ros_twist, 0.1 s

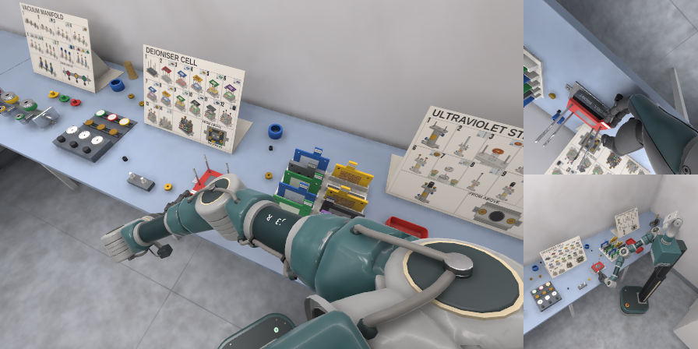R 550 4 63, 62 -78 8, -1 -12 -99, 20, tips 15 30 125, 24 66 125, 6 63 126, -10 40 62, -22 40 56. Base. Head -27 55. Camera 118 -33 717, 51 -26 -82, -45 -89 0

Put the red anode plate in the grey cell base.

twist: {linear: {x: 0.000, y: 0.000, z: 0.000}, angular: {x: 0.00, y: 0.00, z: 0.00}}
gripper: {position: 0.018}
thumb: {thumb_x: 0.000, thumb_y: 0.000, thumb_z: 0.000}
index: {index_x: 0.005, index_y: -0.016, index_z: 0.001}
middle: {middle_x: 0.000, middle_y: 0.000, middle_z: 0.000}
ring: {ring_x: 0.001, ring_y: 0.001, ring_z: 0.012}
little: {little_x: -0.002, little_y: -0.003, little_z: 0.012}
cmd_vel: {linear: {x: 0.000, y: 0.000}, angular: {z: 0.00}}
head: {pan: 0.00, tilt: 0.00}
